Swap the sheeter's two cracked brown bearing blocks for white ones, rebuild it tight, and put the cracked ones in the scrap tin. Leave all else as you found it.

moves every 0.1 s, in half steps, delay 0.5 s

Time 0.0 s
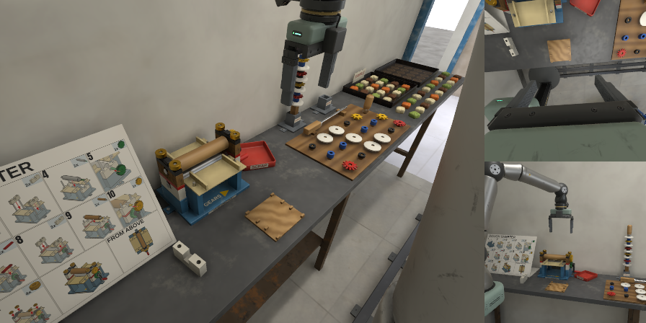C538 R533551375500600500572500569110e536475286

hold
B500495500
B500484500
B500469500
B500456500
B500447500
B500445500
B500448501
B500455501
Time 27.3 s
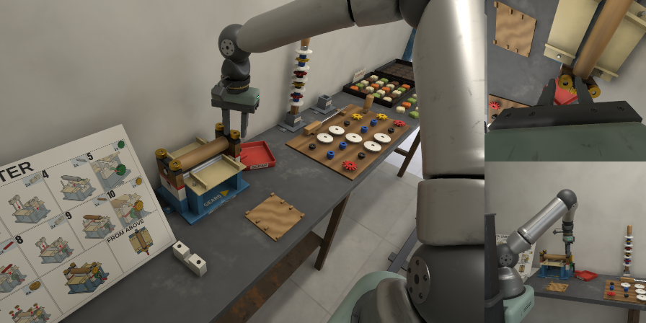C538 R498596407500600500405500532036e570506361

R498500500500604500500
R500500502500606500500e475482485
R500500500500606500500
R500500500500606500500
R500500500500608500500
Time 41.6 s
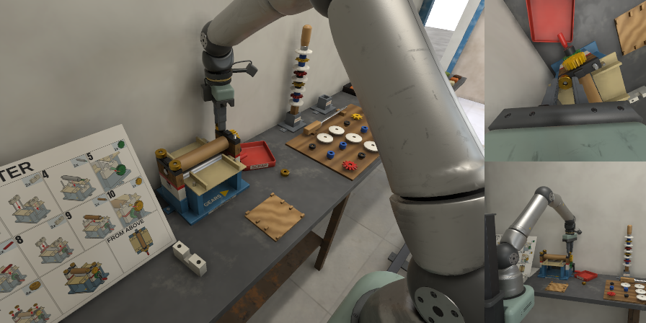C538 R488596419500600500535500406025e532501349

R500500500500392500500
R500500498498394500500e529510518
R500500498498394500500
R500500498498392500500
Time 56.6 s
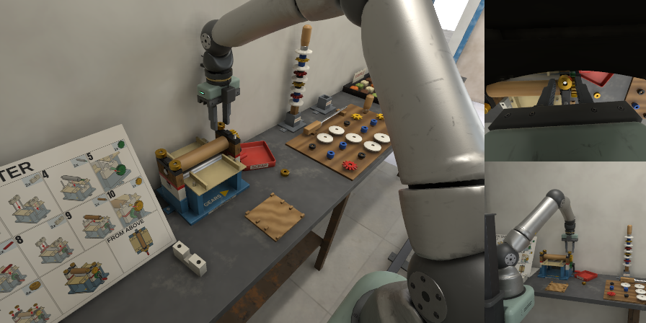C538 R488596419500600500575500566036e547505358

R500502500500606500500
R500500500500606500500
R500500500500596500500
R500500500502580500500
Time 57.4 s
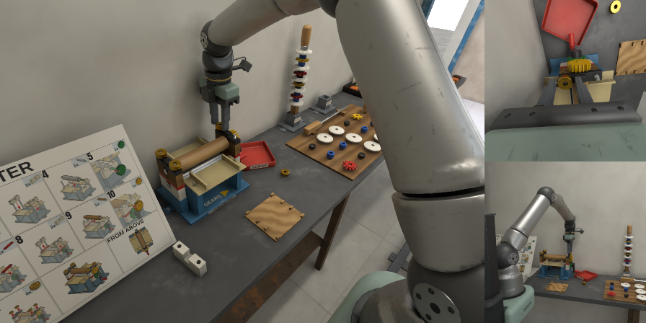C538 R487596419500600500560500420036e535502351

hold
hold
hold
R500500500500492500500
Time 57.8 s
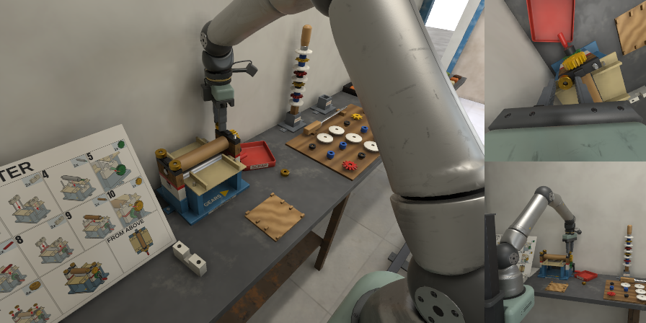C538 R487596419500600500534500406036e533501349

R500500500500460500500e516502509
R500500500500424500500
R500500500500404500500
R500500500500396500500
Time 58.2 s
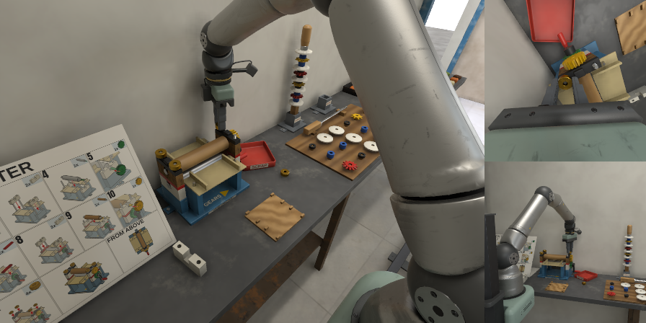C538 R487596419500600500534500406025e533501349

R500500500500394500500
R500500500500394500500e529510520
R500500500500392500500
R500500500500392500500
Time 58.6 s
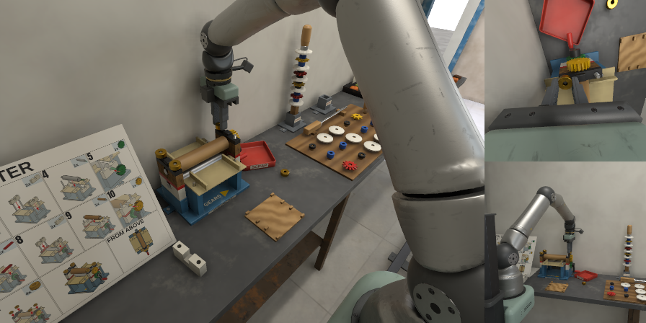C538 R487596419500600500569500427025e535501351

R500500500500392500500
R500500500500392500500
R500500500500392500500
R500500500500392500500e525516519
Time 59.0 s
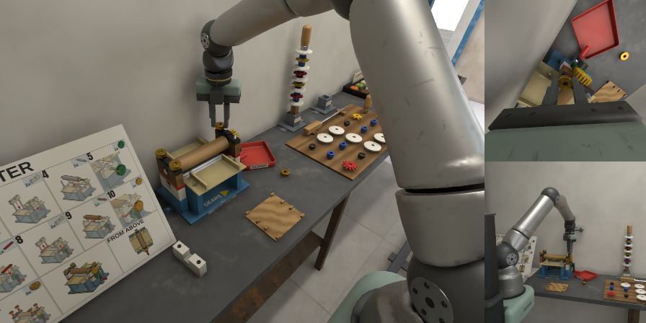C538 R487596419500600500600500501025e541503354

R500500500500392500500
R500500500500394500500
R500500500500392500500
R500500500500392500500e525520519
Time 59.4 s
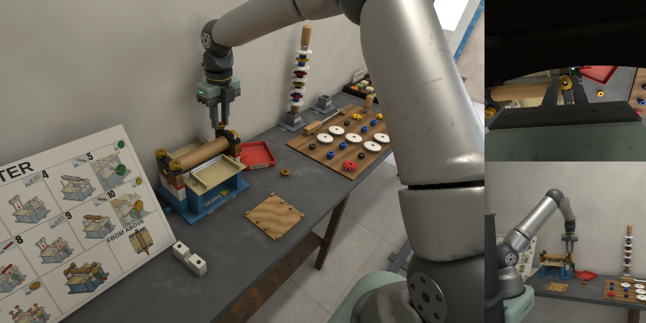C538 R487596419499600500566500575025e546505357

R500500500500392500500
R500500500500396500500
R500500500500410500500
R500500500500428500500
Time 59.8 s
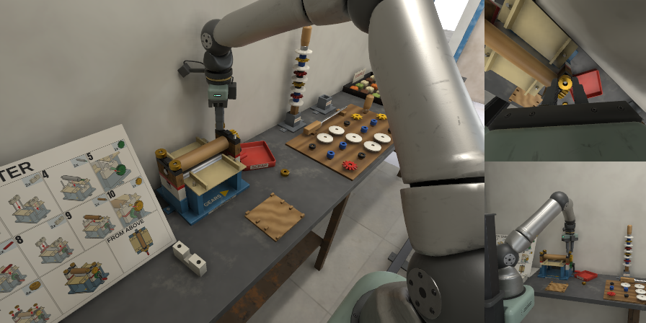C538 R487596419500600500490500599025e551508361

R500500500500452500500e512512509
R500500500500472500511
R500500500500486500500
hold
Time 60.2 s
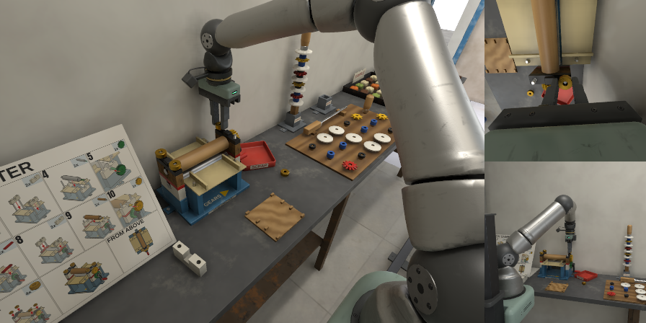C538 R487596419500600500421500561025e556512365

hold
hold
hold
R500500500500544500500
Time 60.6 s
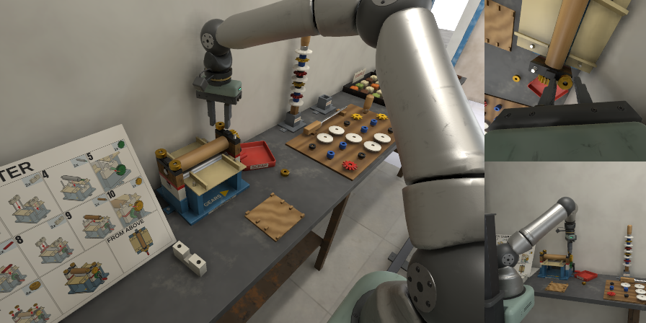C538 R487596419500600500405500532036e558515367

R500500500500588500500
R498500498500604500500e481482485
R500500500500606500500
R500500500500606500500
R500498500500608498500
R500500500500608500500e481486487
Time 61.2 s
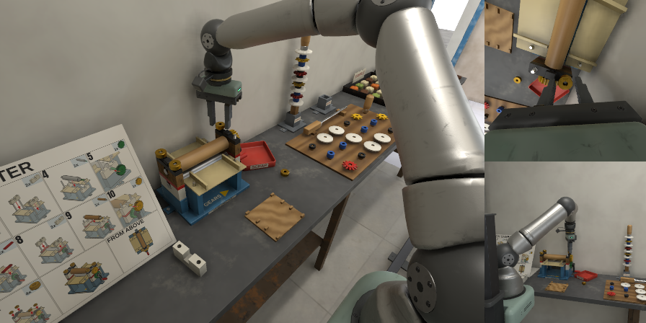C538 R488596419500600500411500545036e558514366

R500500500500608500500
R502500500500606500500
R498500500500606500500
R500502500500608500500
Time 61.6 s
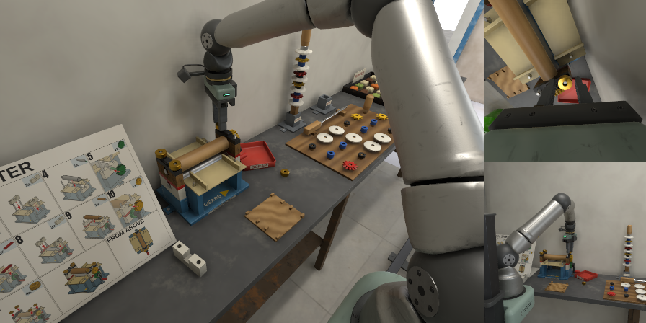C538 R487596418500600500471500596036e553510363

R500500500500608500500e479488487
R500500498500606500500
R502500500500606500500
R500500500500608500500
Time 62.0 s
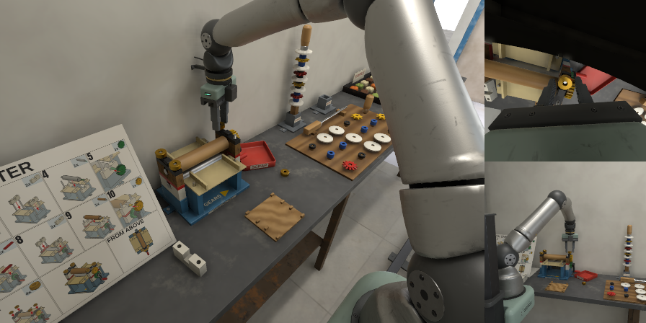C538 R487596418500600500560500580036e546505358

R500500500500608500500
R500500500500606500500e479496487
R500500500500604500500
R500500500500596500500
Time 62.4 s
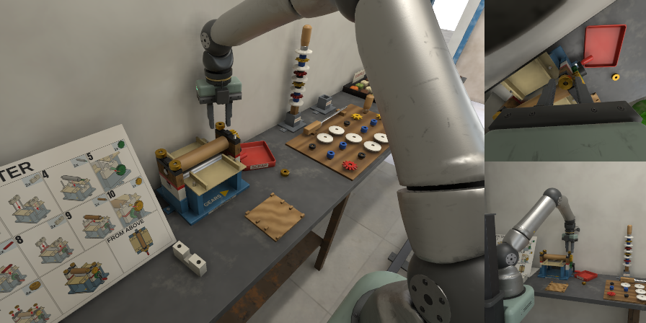C538 R488596418500600500598500520036e543503355

R498500500500580500500
R500500502500546500500
R502500502500514500500
hold
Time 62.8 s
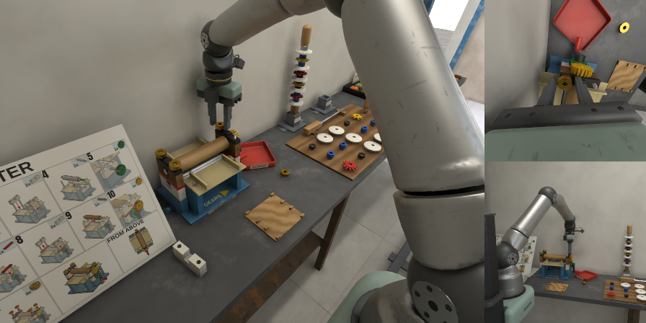C538 R487596418500600500581500441036e537502352

R500500498500500500464
hold
hold
hold
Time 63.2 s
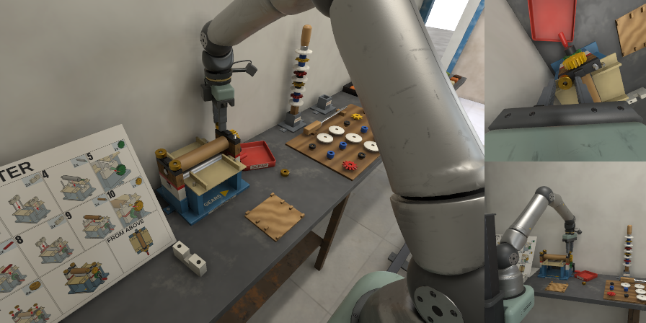C538 R487596419500600500535500407036e533501349

R500500500500492500500
R500500500500460500500
R498500500500426500500
R500500500500404500500e527504516
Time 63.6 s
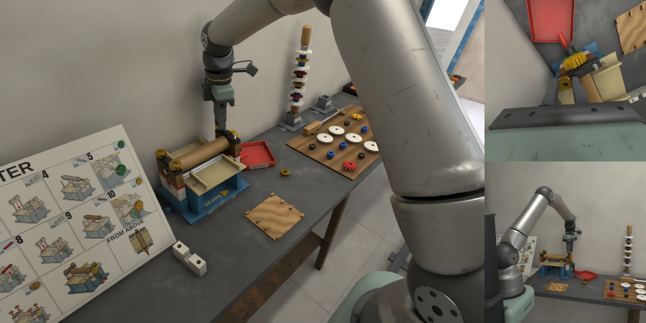C538 R488596419500600500534500406025e533501349

R500500500500396500500
R500500500500392500500
R500500498500392500500
R500500498500392500500e527508518
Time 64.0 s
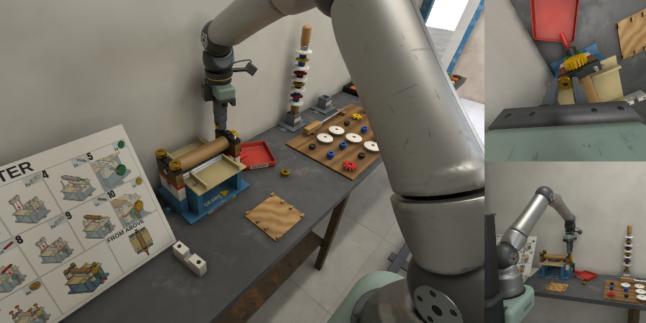C538 R488596419500600500547500412025e534501350

R500500498500392500500
R500500498500392500500
R500500498500392500500
R500500498500392500500e527514518
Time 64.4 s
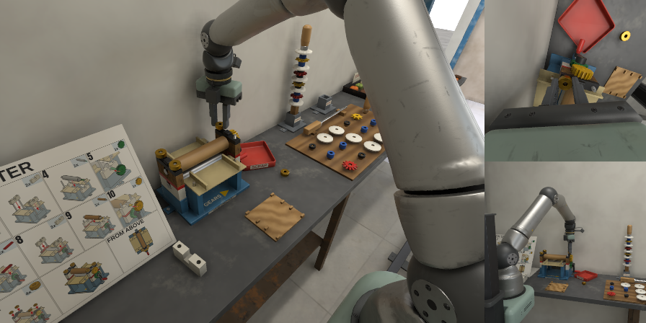C538 R487596419500600500595500470025e539502353

R500500498500392500500
R500500498500394500500
R502500500500394500500
R502500500500392500500e525518519
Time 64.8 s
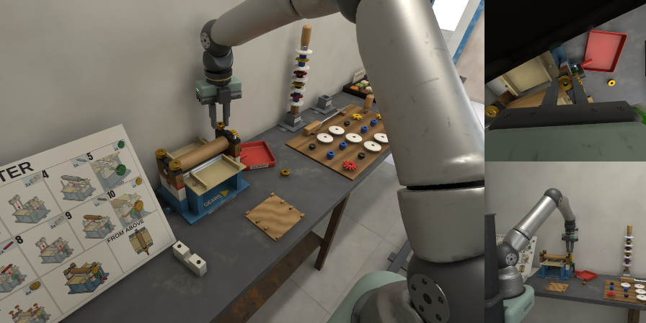C538 R487596419500600500580500559025e546505358

R502500500500392500500
R500500500500392500500
R500500500500394500500
R500500500500410500500e519520515
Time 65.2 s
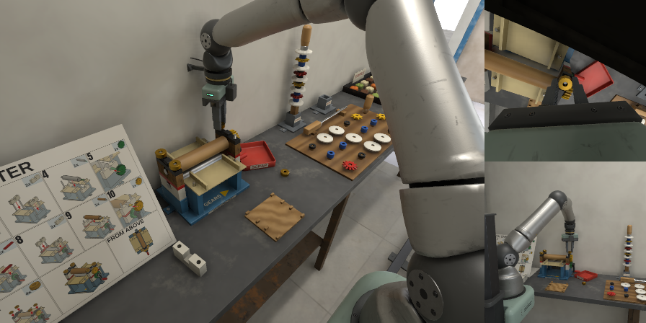C538 R487596419500600500521500598025e550507360

R500500500500430500500
R500500500500452500500
R500500500500472500511
R500500500500488500500
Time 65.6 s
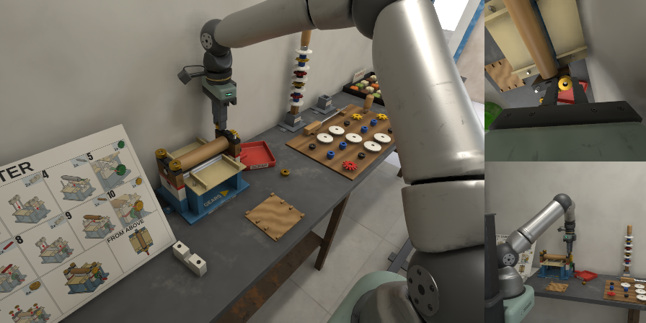C538 R487596418500600500441500581025e555511364

R500500500500496500500
hold
hold
hold
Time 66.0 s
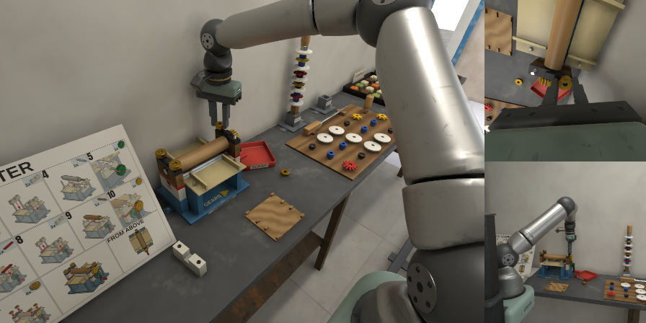C538 R487596418500600500407500537025e558515367

R500500500500544500500
R500500500500586500500
R500500500500598500500e483482487
R500500500500602500500
R500500500500604500500
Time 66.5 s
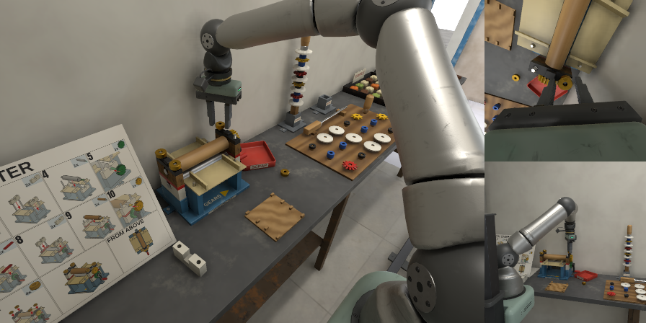C538 R487596418500600500405500532036e558515367

R500500500500602500500e481486487
R500500500500592500500
R500500500500576500500
R500504500500544500500
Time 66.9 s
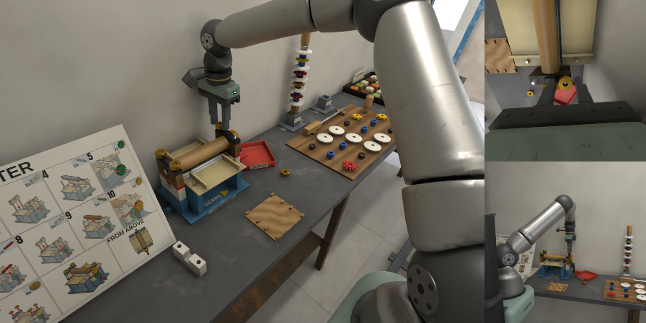C538 R487596418500600500433500575036e556512365

R502510500500516500500
R500508500
hold
hold
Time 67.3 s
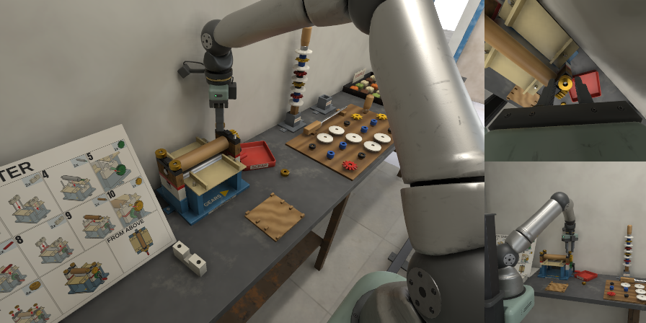C538 R488596419500600500504500600036e551508361

R500500500500498500464
hold
hold
hold
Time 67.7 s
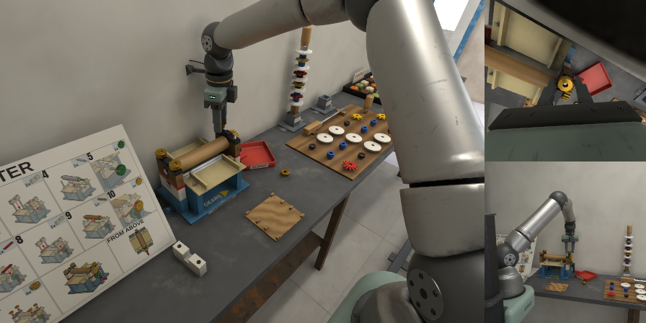C538 R488598418499600500525500597036e550508361

R500498500
R500494500
R500488500
hold
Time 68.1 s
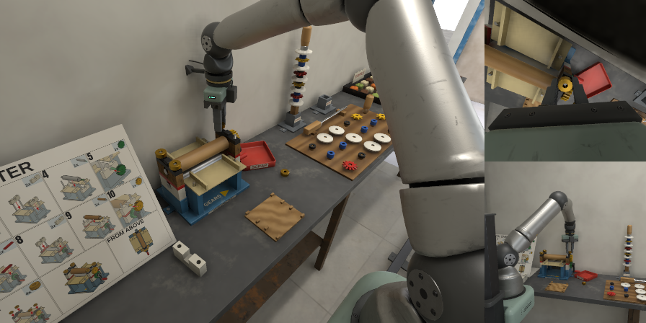C538 R487598419499600500524500597025e550508361

hold
hold
R500494500
R500488500
R500482500
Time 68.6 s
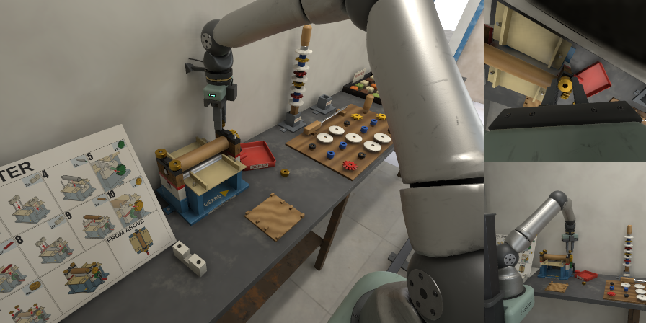C538 R487596419500600500524500597025e550507360

R502476498500502500500
R516466497500508498500
R534460494500514498500
R565480488500522500500
R591512483498526500500e558466473
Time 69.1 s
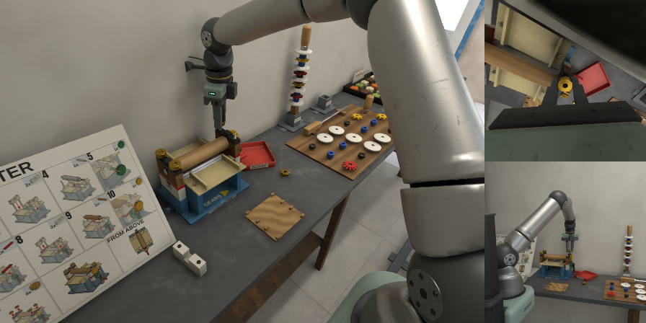C538 R488595419499600500524500597025e550507360

R599544483498528500500
R591570483500528500500
R577590484500528500500
R563602489500528500500
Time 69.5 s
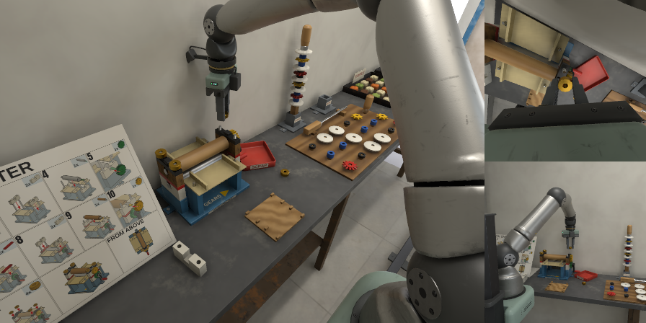C538 R493587417500600500531500595025e555500355

R546610493500528500500
R532608494500526500500
R518596495500522500500e494542536
R506580498500516500500e490538532
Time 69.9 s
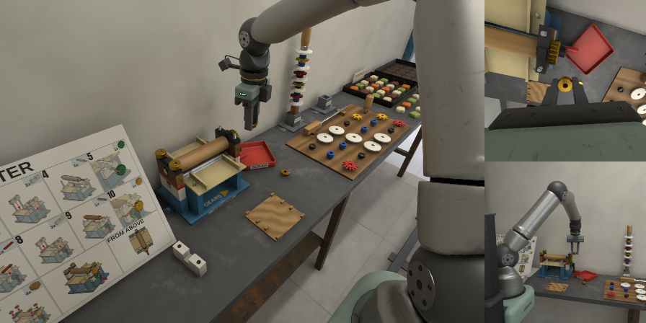C538 R512596414500600500549500587025e563497352

R502558500500510500500e489530523
R500538500e491520518
R500526500e495514512
R500518500e498510508
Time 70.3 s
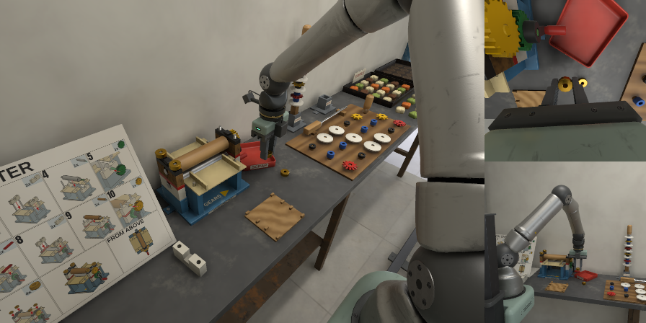C538 R523620413500600500566501575025e564503358

R500508500e498506502
R500504500e498502500
hold
hold
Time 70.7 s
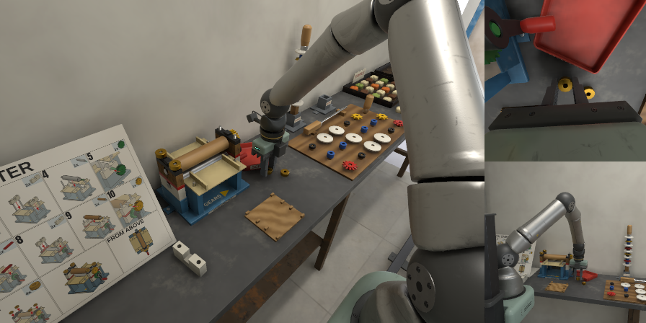C538 R524634412500600499572501569025e562510364

R500500500500500500511
hold
hold
hold
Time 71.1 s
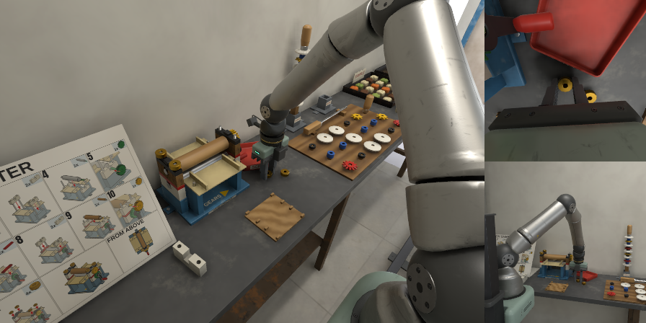C538 R524637412500600499572501569025e562511365

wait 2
R500490500
R500476500
R500456500
R500440500
R500422500
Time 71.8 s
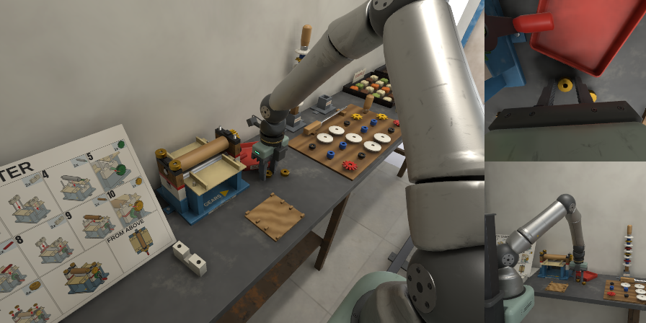C538 R524637412500600499572501569036e562511365

R500406500e516454459
R500396500e518454455
R496394500500504500503e511456453
R474400491500520500500e491458453
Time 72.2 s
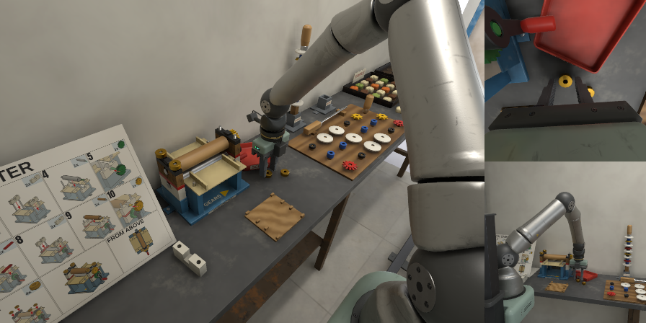C538 R524630412500600500572501569036e563506361

R451412481500542500500e470464458
R425436474500562498500e452474467
R406460467500576500500
R396478462500582500500
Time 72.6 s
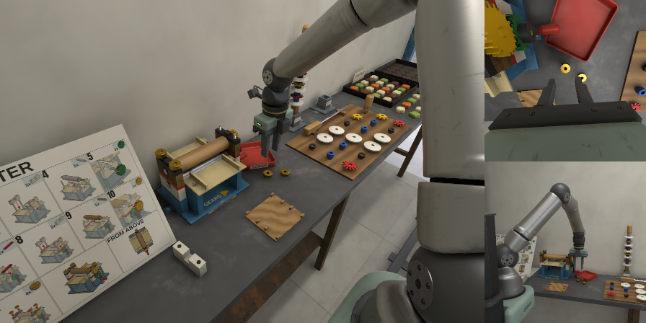C538 R524611412500600500572500569036e566498353

R394488462500582500500
R392496462500582500500
R394502462500582500500
R394506462500582500500
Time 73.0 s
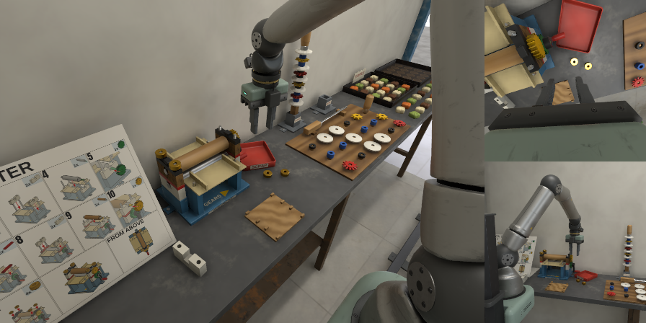C538 R511591407500600500593500537039e557489342

R394510462500584500500
R398512462500584502500e436522494
R406512465500580502500
R421510472500568500500
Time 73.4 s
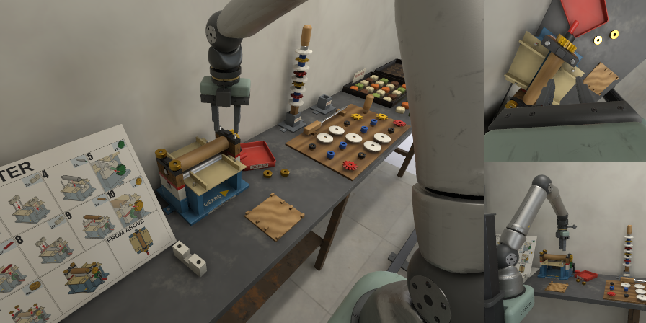C538 R490589400500600500598500483039e545490340

R439512479500552500500
R469518488502530500500
R492522498
R500518500
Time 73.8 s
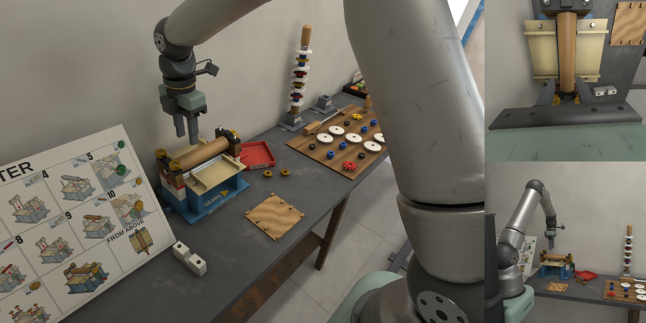C538 R466591391500600500569500427039e529494338

R500512500
hold
hold
R502500500
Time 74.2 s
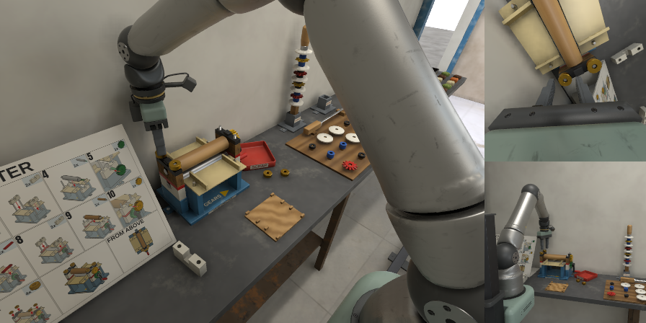C538 R453594385501600500534500406039e519498336

hold
hold
hold
R500500500500500500461
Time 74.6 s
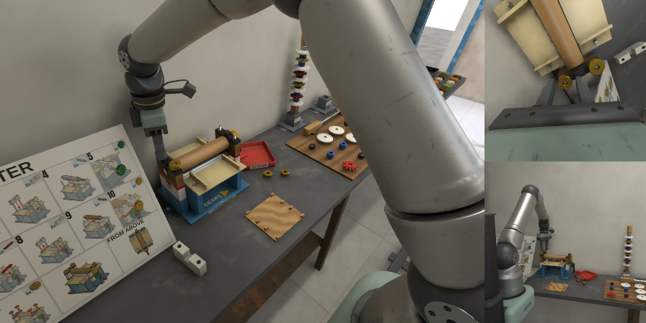C538 R453596385500600500535500406039e518499336

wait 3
R500500500498478500500
R500500500498442500500
R500500500500412500500
R500500500500398500500e523506525
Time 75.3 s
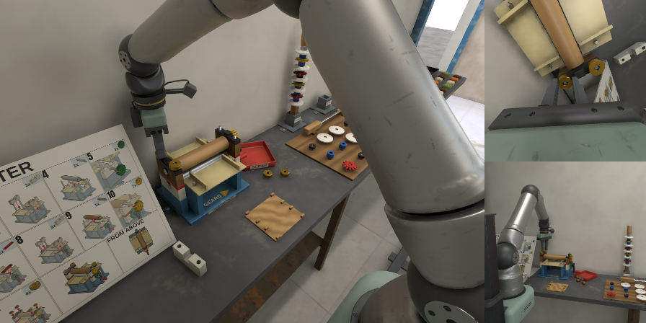C538 R453596386500600500535500406025e519499336

R500500500500394500500
R500500500498392500500
R500500500498392500500
R500500500498392500500
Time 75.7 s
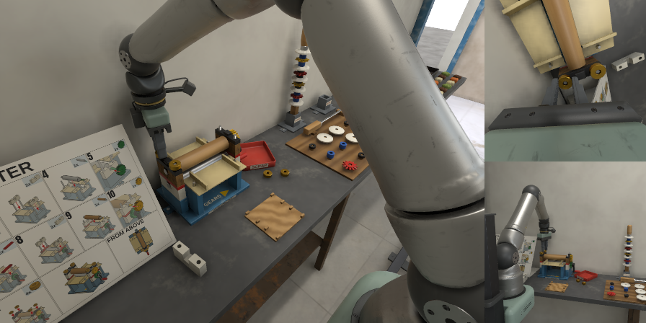C538 R453596386500600500553500415025e519499338

R500500500500392500500e523512527
R500500500500392500500
R500500500498394500500
R500500500498394500500
